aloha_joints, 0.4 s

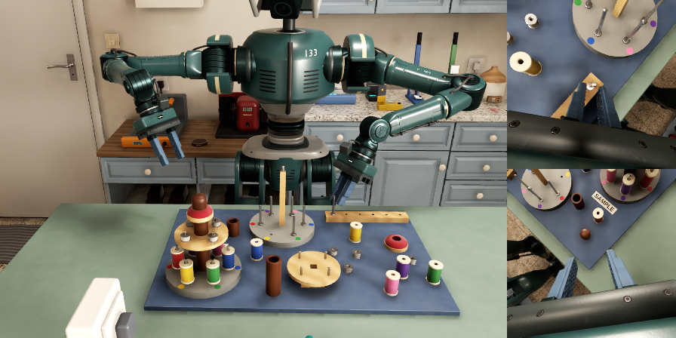R joints 116 91 -114 124 -78 66 -25, 382 -313 190, 27 39 -88, 82 -57 0, 45. L joints 77 59 -99 128 -116 49 14, 384 126 71, 25 -43 -87, -87 -50 0, 18. Torso joints 467. Base. Camera 1435 -65 643, -91 -3 -42, -3 100 -1
[1.340, 1.038, -1.735, 2.234, -2.022, 0.851, 0.250, 0.16, 2.027, 1.596, -1.984, 2.163, -1.354, 1.159, -0.428, 0.41, 0.467, 0.000, 0.000, 0.000]

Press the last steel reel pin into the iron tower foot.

[1.321, 0.983, -1.777, 2.184, -2.082, 0.808, 0.288, 0.16, 2.029, 1.596, -1.981, 2.164, -1.352, 1.163, -0.426, 0.41, 0.466, 0.000, 0.000, 0.000]
